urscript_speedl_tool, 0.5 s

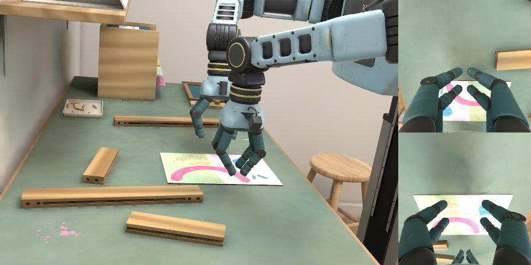R 73 332 1035, 3 99 -17, 98 0 18, 59, tips 19 -38 131, 19 38 131, -19 38 131, -19 -38 131. L 108 336 843, 1 100 0, -98 1 -18, 8, tips 19 12 131, 19 -12 131, -19 -12 131, -19 12 131. Base. Camera 396, 3 31 95, 99 -10 0

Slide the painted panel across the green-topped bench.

speedl(in_tool([0.002, 0.002, -0.001, 0.01, 0.00, 0.00]), a=5) # right
rq_move(119) # right
set_thumb([0.000, 0.000, 0.000]) # right
set_index([0.000, 0.000, 0.000]) # right
set_middle([0.000, 0.000, 0.000]) # right
set_ring([0.000, 0.000, 0.000]) # right
speedl(in_tool([-0.002, -0.002, -0.001, -0.01, 0.00, 0.00]), a=5) # left
rq_move(238) # left
set_thumb([0.000, 0.000, 0.000]) # left
set_index([0.000, 0.000, 0.000]) # left
set_middle([0.000, 0.000, 0.000]) # left
set_ring([0.000, 0.000, 0.000]) # left
set_base([-0.001, -0.002, 0.001])
